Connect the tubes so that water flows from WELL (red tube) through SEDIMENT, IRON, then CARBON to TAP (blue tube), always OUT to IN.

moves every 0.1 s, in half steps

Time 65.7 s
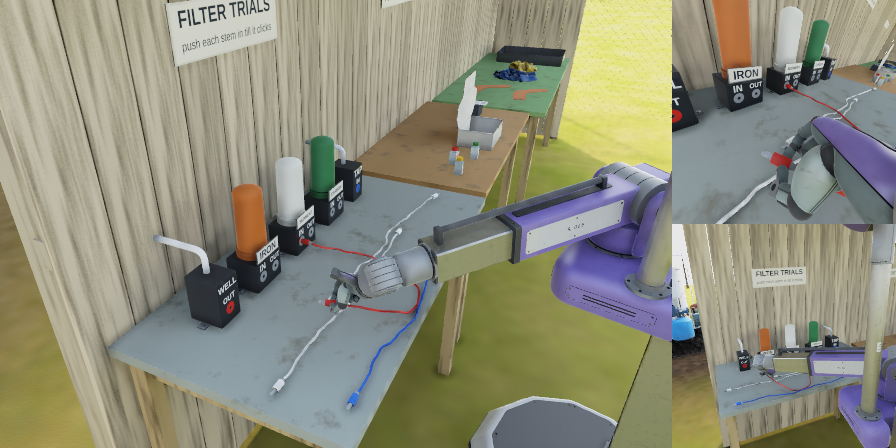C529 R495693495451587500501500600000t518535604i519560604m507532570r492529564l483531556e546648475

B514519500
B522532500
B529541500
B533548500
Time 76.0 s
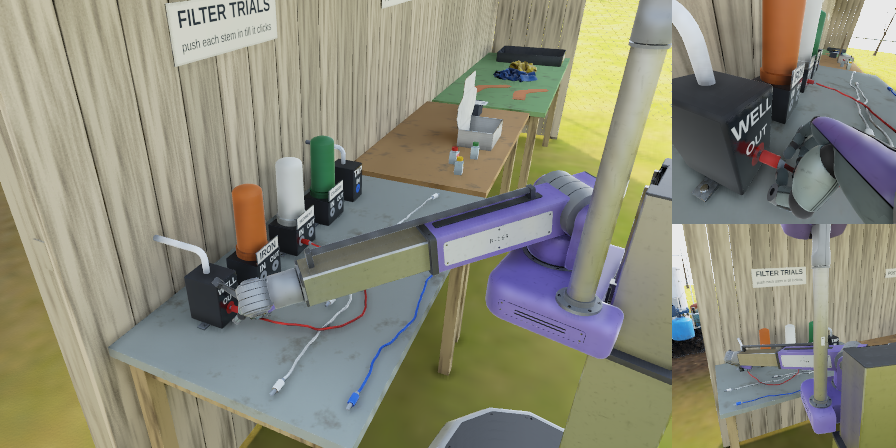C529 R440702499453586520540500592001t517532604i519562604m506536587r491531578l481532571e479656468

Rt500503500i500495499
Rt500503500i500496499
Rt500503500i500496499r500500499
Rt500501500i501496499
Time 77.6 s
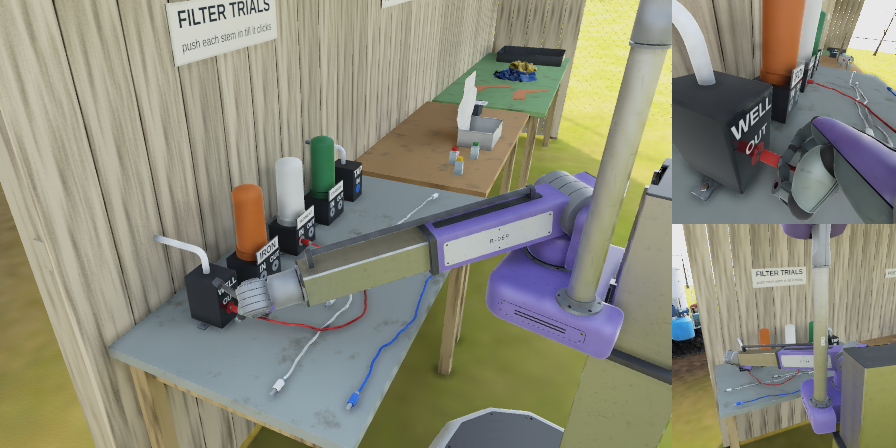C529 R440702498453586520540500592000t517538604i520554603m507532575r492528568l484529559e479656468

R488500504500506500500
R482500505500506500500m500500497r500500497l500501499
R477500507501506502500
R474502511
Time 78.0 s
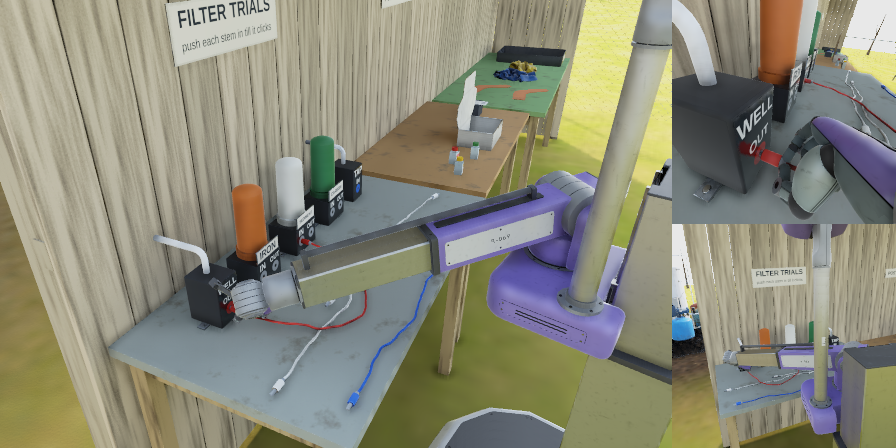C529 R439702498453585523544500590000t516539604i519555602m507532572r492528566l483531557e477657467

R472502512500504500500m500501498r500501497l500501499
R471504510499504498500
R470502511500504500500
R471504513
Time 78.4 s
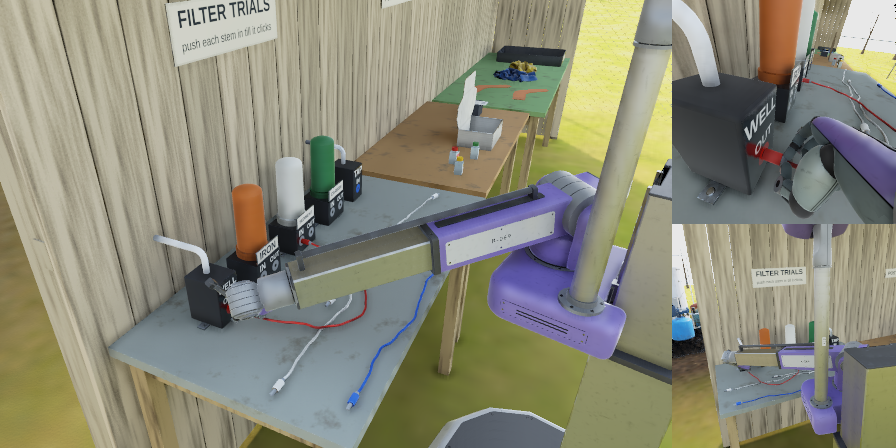C529 R437702498454585524547500588000t516541603i519558601m507532570r492529564l483531556e474657467

Rt507526476
hold
R473502514
hold
R479502513499496498500
R492500511499492498500
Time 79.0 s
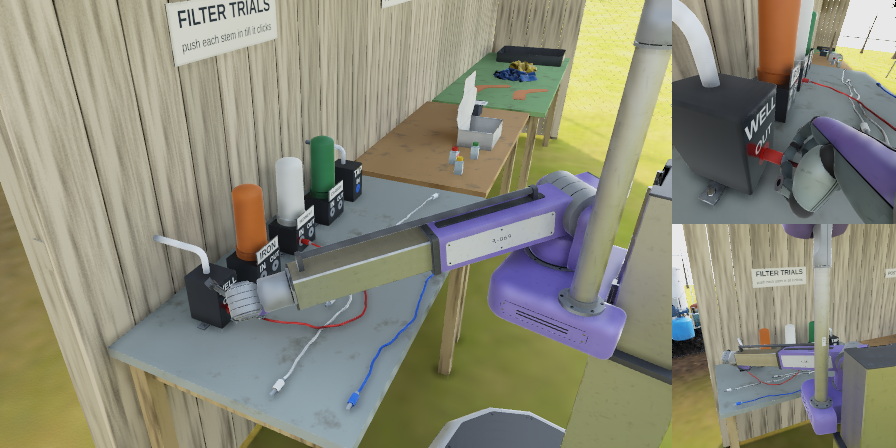C529 R437702498453585524547500588000t516542602i519558600m507532570r492529564l483531556e474657467

R503498510499488498500
R513496507499488498500
R514496506499490498500
hold
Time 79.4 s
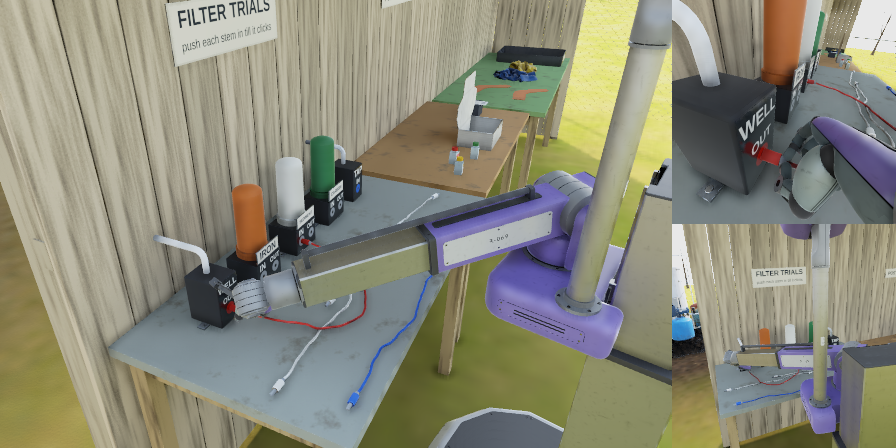C529 R438702499452585521541500591000t516541603i520557602m507532570r492529564l483531556e478656468

hold
R503496501 B500500500
hold
hold
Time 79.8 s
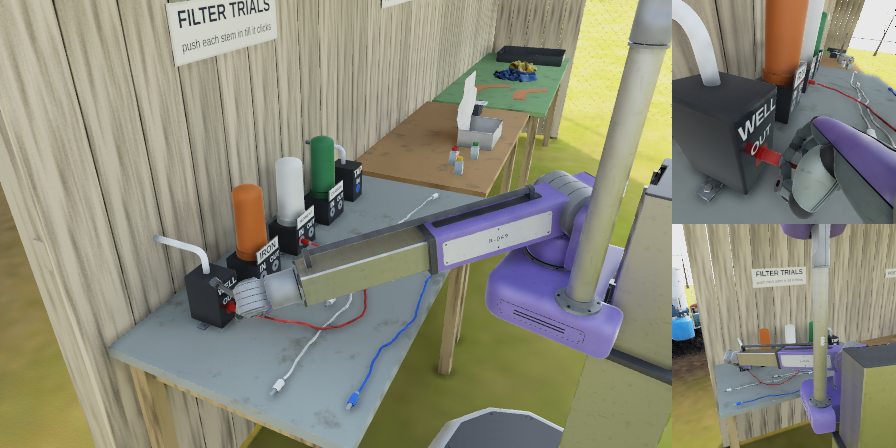C529 R438702499453586520540500592000t516541603i520556602m507532570r492529564l483531556e478656468

hold
hold
R503498501
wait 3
Rt507526477i507474476l501500501
Rt505518486i504482487m500500504r499500503l501499504
Rt502500497i500499499m500501506r499501510l500500510
Rt501489502i498511503m500503511r499501508l500500511
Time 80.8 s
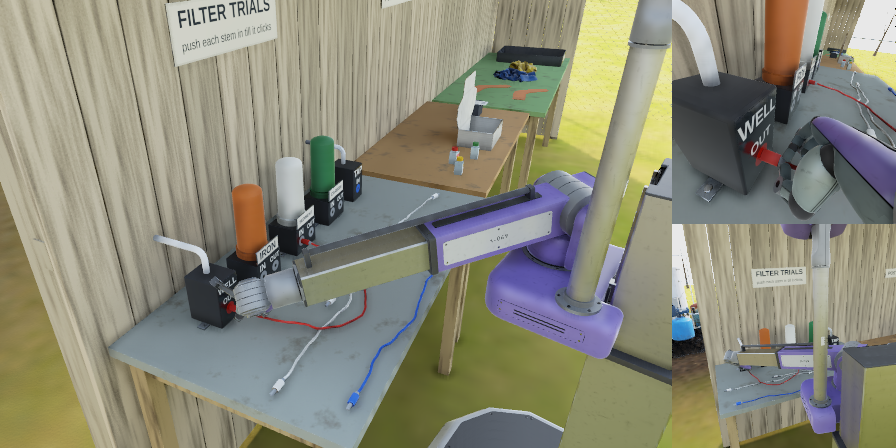C529 R438702499453586521540500592000t516539604i519556602m507532573r492529568l483531560e478656468

Rt501487501i498513503m500502508l499502510
Rt501487501i498513503r500501503
Rt500495500i499504501m499501503r500501503l500501505
Rt500500499m499501503r500501503l500501502
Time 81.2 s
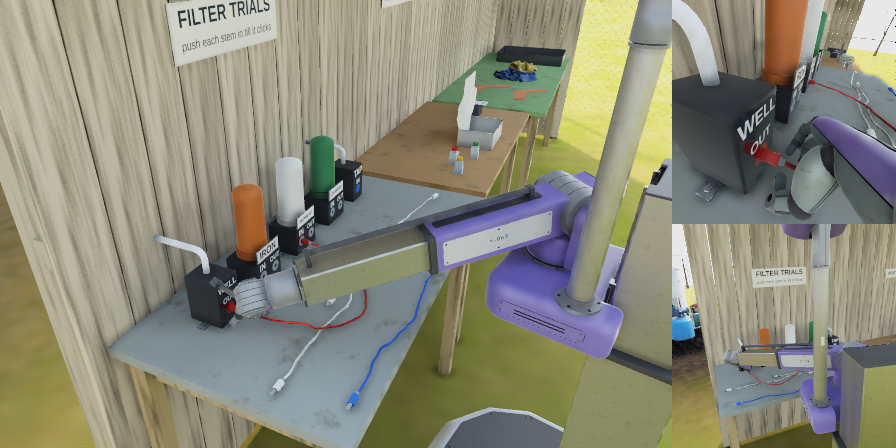C529 R438702499452586520540500592011t517526605i517569605m507535581r492531576l482532569e478656468

R506492504i500498500l500500502
R521480514m500501503r500500501
R540468534t500497500i500502500m500501503l501500501
R558464565t500496500i500504500
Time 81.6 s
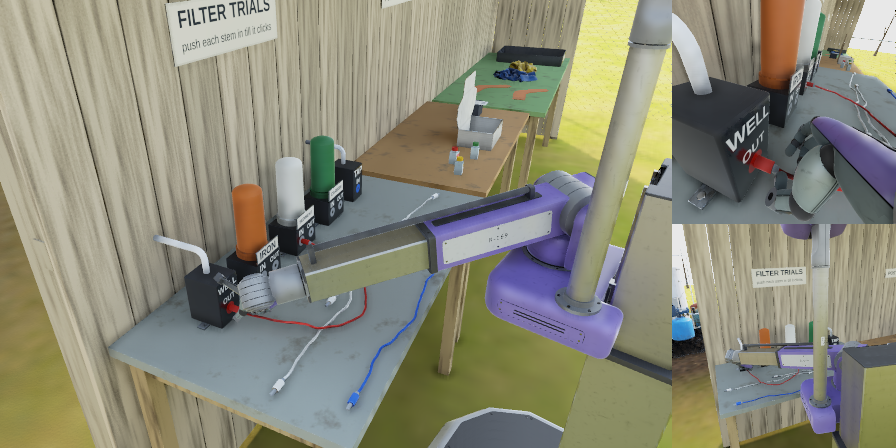C529 R442699501452586520540500592010t517527604i517568605m506536585r492531578l481532571e482654471

R569466591m500501502
R573472609
R574478615500502500500
R572484616500508500500
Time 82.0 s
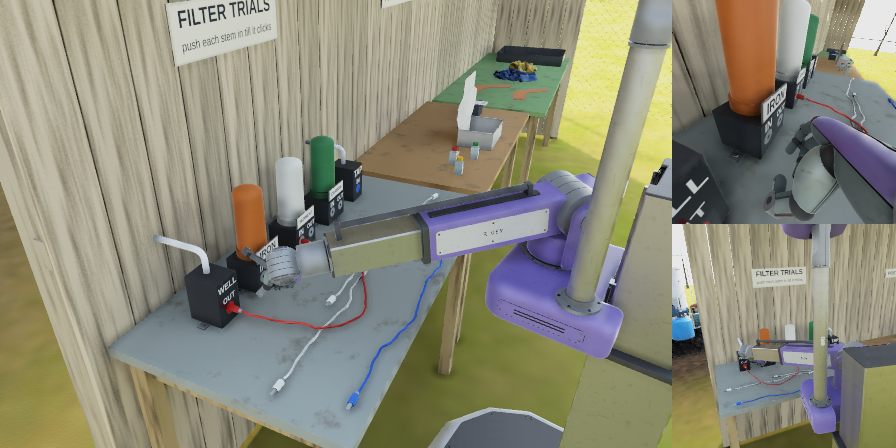C529 R455694520452586520540501592015t517524604i517572605m506537586r492531578l482532571e495649487

R571488612500512500500
R570490610502518499500
R569492609502522499500
R567492605502528499500
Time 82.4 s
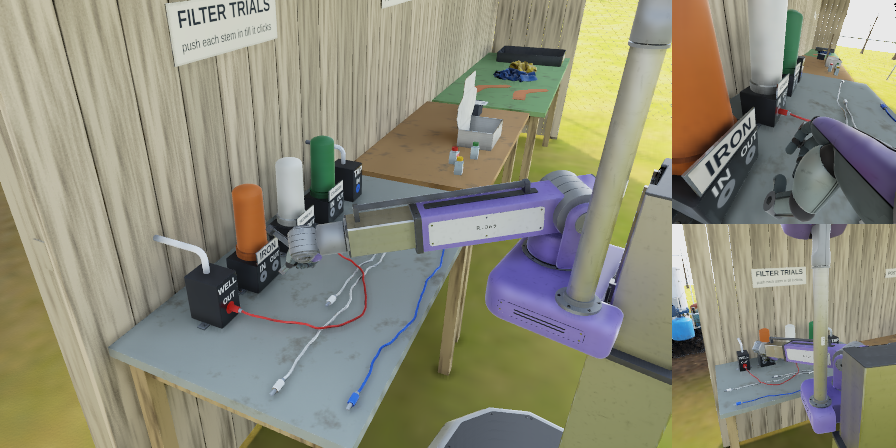C529 R466692539454586524547501588015t517524604i517572605m506537586r492531578l482532571e505647504

R567494601500530500500
R565494597500530500500
R563494593500528500500
R561494593502528499500
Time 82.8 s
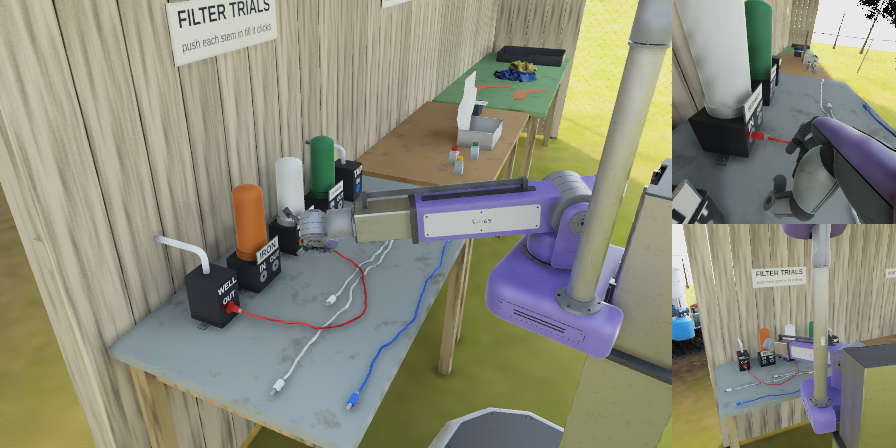C529 R480691560460586532564501577015t517524604i517572605m506537586r492531578l482532571e510646518

R560496591502528499500
R561498588502526499500
R559498585500524500500
R559498585500524500500
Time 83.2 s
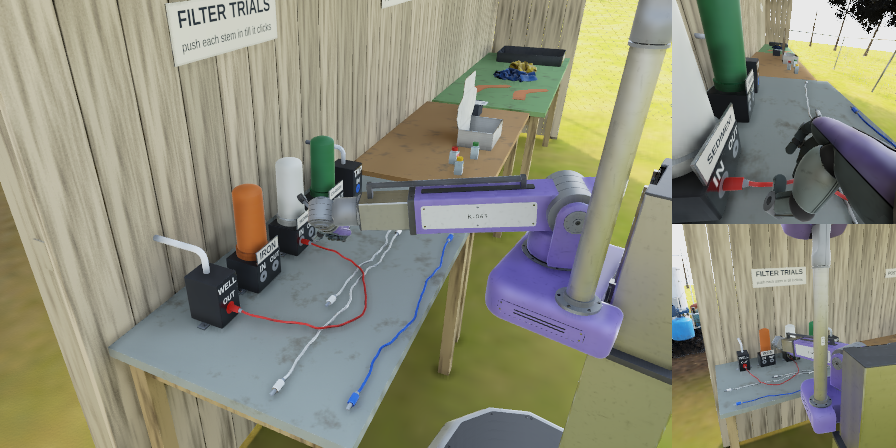C529 R491691577466586539576501565015t517524604i517572605m506537586r492531578l482532571e514646532

R558498583500524500500
R560498582502524499500
R559498580502524499500
R558498578502524499500
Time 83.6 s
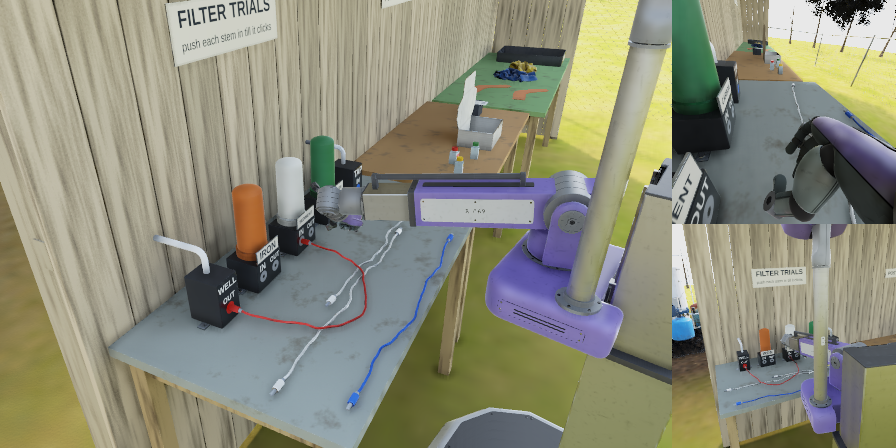C529 R502691593473586544585501552015t517524604i517572605m506537586r492531578l482532571e518646546

R555498577499524498500
R557498577499524498500
R557498577500522500500
R557500577500522500500
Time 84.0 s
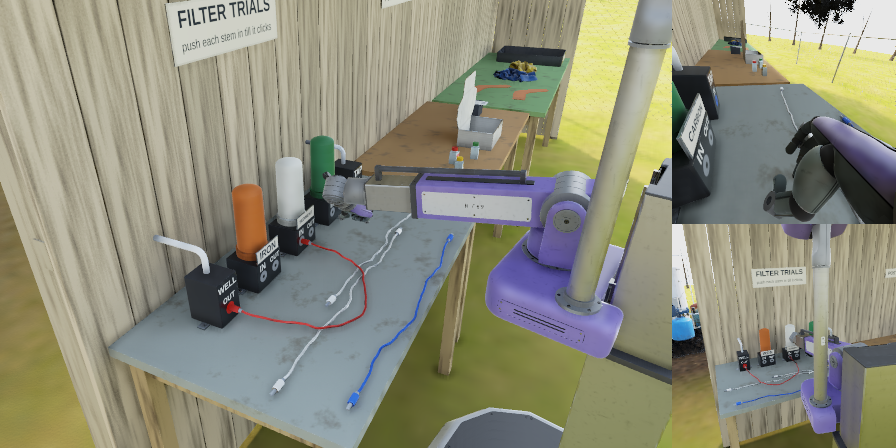C529 R513691607480586547592500539015t517524604i517572605m506537586r492531578l482532571e521646560

R557500577500524500500
R559500576502526499500
R559500576502524499500
R559502576500524500500
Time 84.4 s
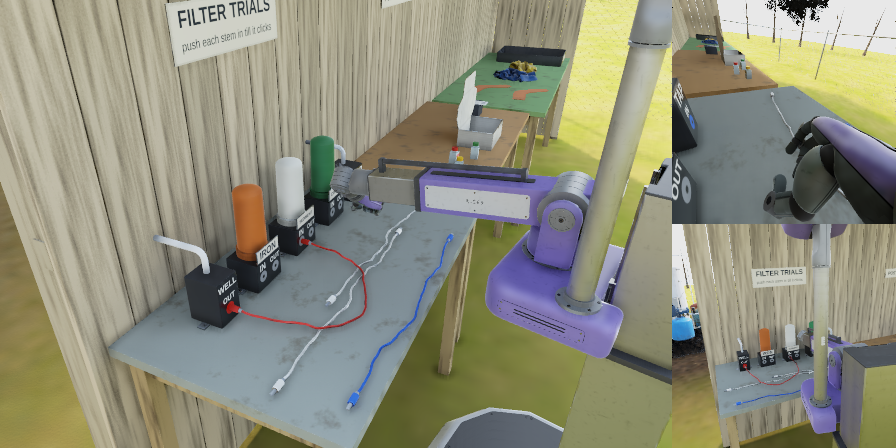C529 R523691620487586549597500526015t517524604i517572605m506537586r492531578l482532571e525646574

R559502576500526500500
R560502573500528500500
R560502575502528499500
R560504573500528500500
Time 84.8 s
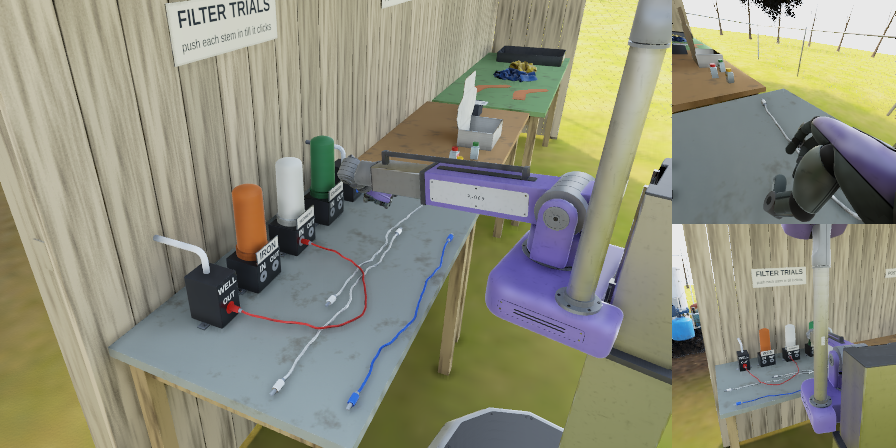C529 R535692636496586550600500507015t517524604i517572605m506537586r492531578l482532571e529647590

R560504575500530500500
R562504574500532500500
R562506574500534500500
R559508567500536500500
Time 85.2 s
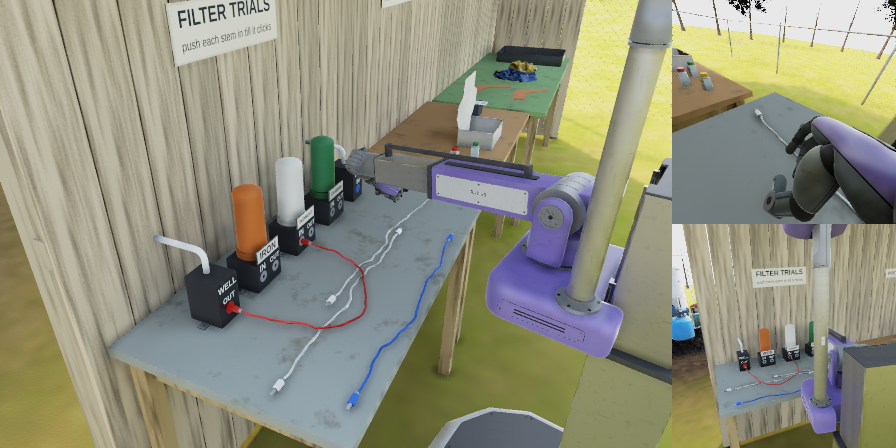C529 R547693650506586550599501486015t517524604i517572605m506537586r492531578l482532571e533648608

R553508560500536500500
R547508552499532498500
R541510544499526498500
R531514534502520499500
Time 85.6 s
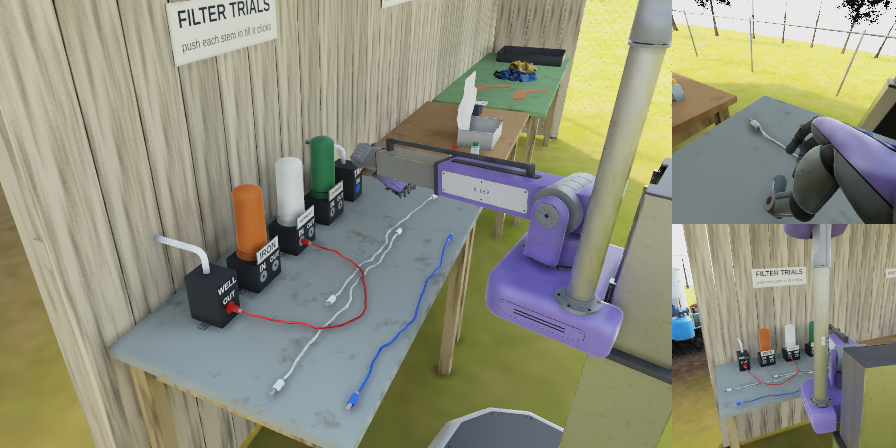C529 R556695661517587547594500466015t517524604i517572605m506537586r492531578l482532571e536650625

R521514523502514499500
R513508512
R506502504
hold
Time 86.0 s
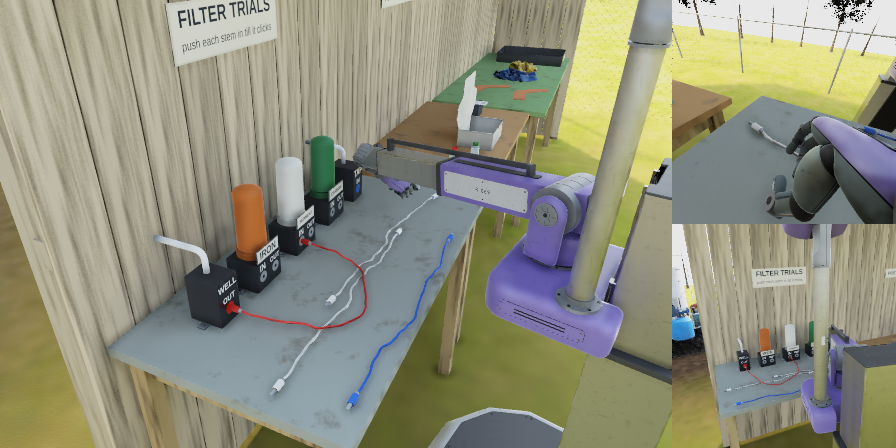C529 R559697664520586546592500460015t517524604i517572605m506537586r492531578l482532571e538652629

hold
hold
hold
R501498497
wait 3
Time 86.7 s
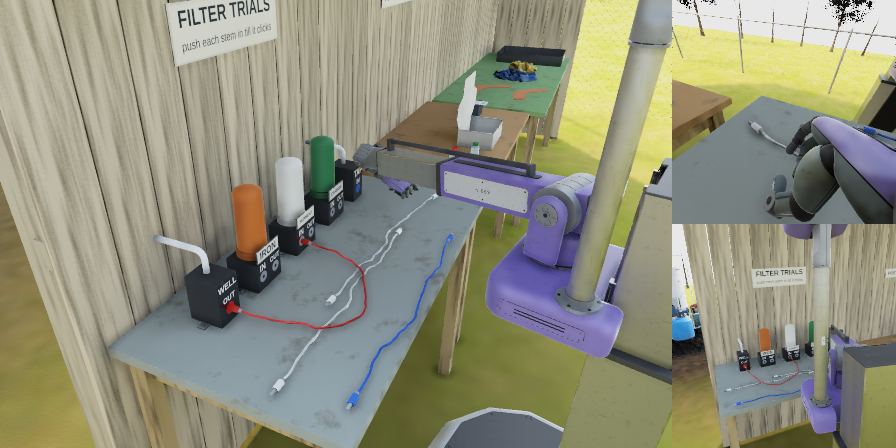C529 R559697664520586546592500460015t517524604i517572605m506537586r492531578l482532571e538652629

B499498500
B495489500
B489475500
B483461500
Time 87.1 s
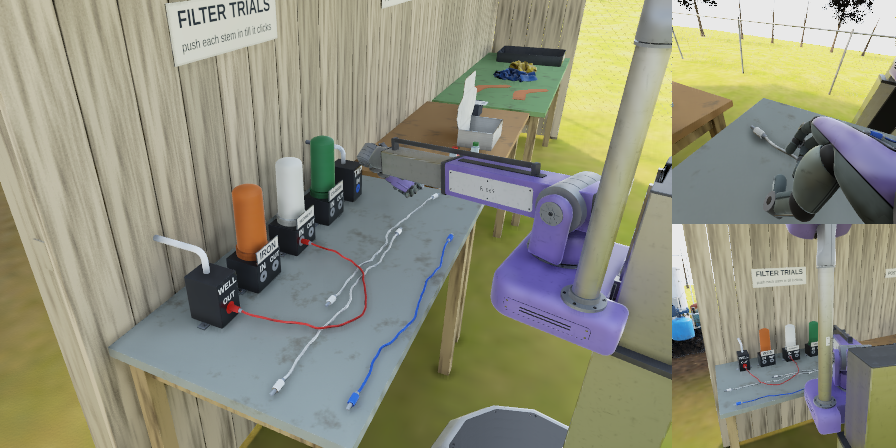C529 R565697667521586546592500460015t517524604i517572605m506537586r492531578l482532571e542652631

B481454500
B481455500
B485464500
R496498497 B490478500
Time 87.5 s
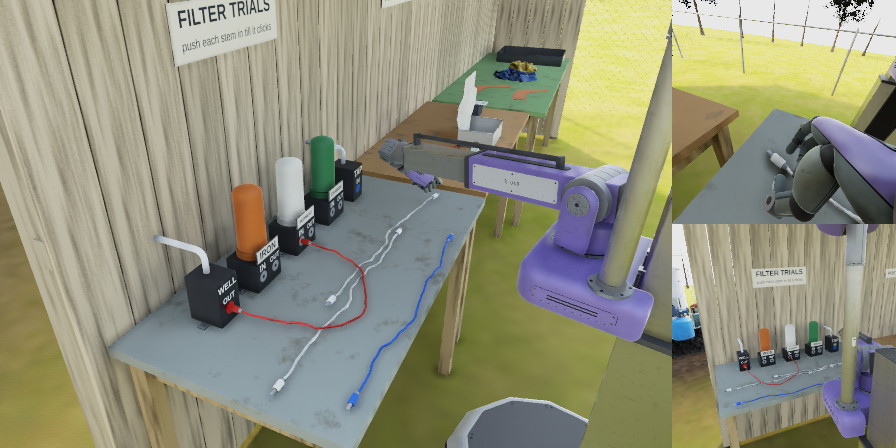C529 R583697676520586546592500460015t517524604i517572605m506537586r492531578l482532571e559652641

hold
hold
hold
hold
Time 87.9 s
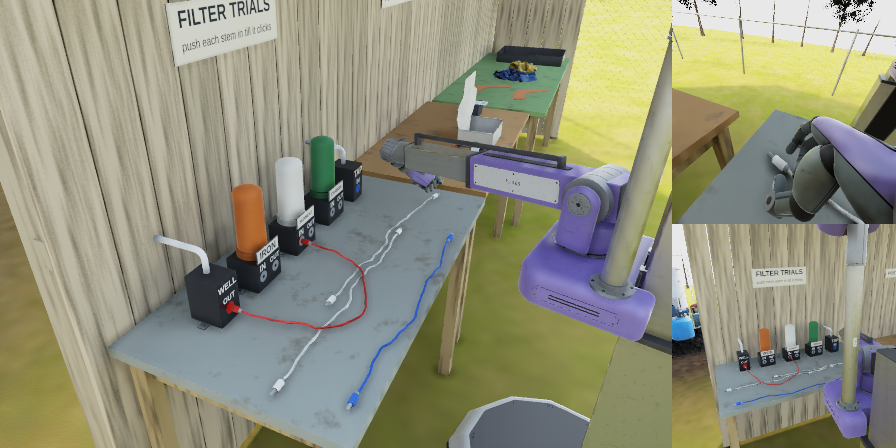C529 R582697676520586546592500460015t517524604i517572605m506537586r492531578l482532571e561652642

hold
hold
hold
R519512497
R536528495500502500500
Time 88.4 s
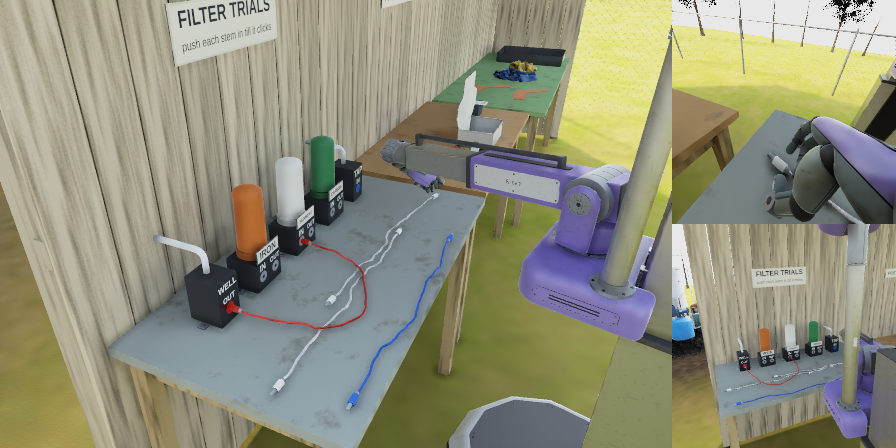C529 R584699676521586546592500460015t517524604i517572605m506537586r492531578l482532571e562653642

R540548495
R529558496t500501500i500498500
R517554498498502501500t500503500i500496499r500500499
R508540498t500501500i500499500
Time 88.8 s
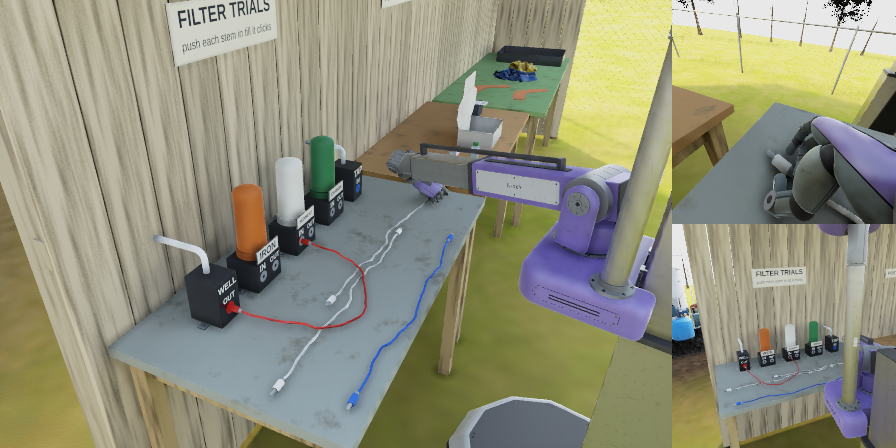C529 R589709676521587546591500459013t517525604i518570605m506537586r492531578l482532571e567661641

R502520499
hold
hold
Rt500502500i500498501
Rt500504501i500497501
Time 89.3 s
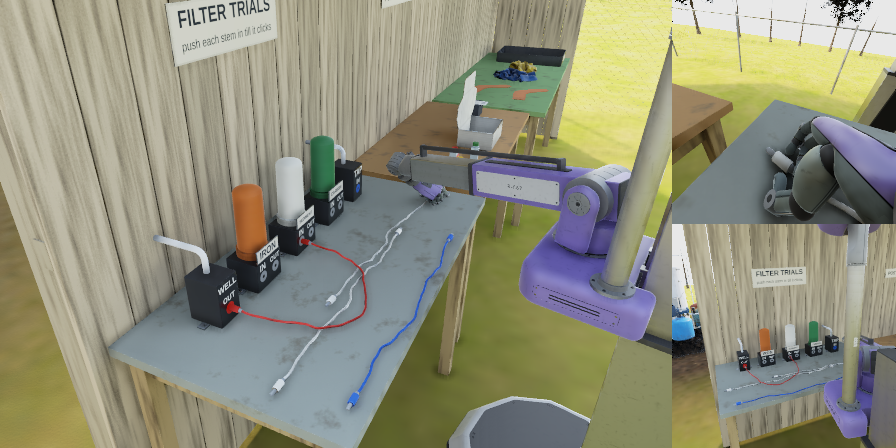C529 R589710676521587545591500458012t518526604i518569604m506537586r492531578l482532571e567663642

Ri500496501
Rt500504500i500496500
Ri500496500
Rt499503500i500496500
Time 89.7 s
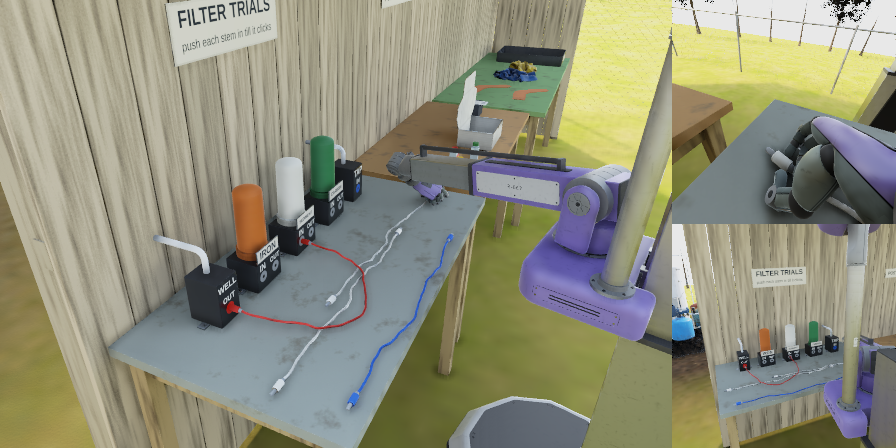C529 R589710676521587545591500458006t518530604i519565604m506537586r492531578l482532571e567663642

Ri500496500
Rt499503500i500496500
Rt499503500i500498500
Rt500505498i501495498
